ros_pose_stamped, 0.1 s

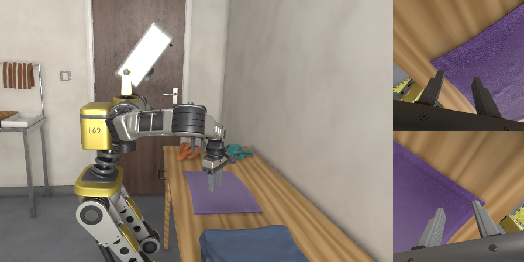R 389 -178 892, 6 6 -100, -67 -74 -8, 45. L 375 240 890, -1 -16 -99, 72 -68 10, 45. Base. Camera 167 -1209 1363, 13 96 -24, 99 -12 5
right_pose: {position: {x: 0.3891, y: -0.1778, z: 0.8918}, orientation: {x: -0.932, y: 0.359, z: -0.017, w: 0.038}}
right_gripper: {position: 0.0448}
left_pose: {position: {x: 0.3747, y: 0.2397, z: 0.8902}, orientation: {x: 0.916, y: 0.393, z: -0.038, w: 0.070}}
left_gripper: {position: 0.0451}
base: {forward: 0.0000, left: 0.0000, turn_left: 0.000}

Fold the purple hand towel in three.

right_pose: {position: {x: 0.3995, y: -0.1762, z: 0.8898}, orientation: {x: -0.955, y: 0.293, z: -0.015, w: 0.033}}
left_pose: {position: {x: 0.3859, y: 0.2391, z: 0.8883}, orientation: {x: 0.943, y: 0.328, z: -0.030, w: 0.058}}
base: {forward: -0.0001, left: 0.0000, turn_left: 0.000}
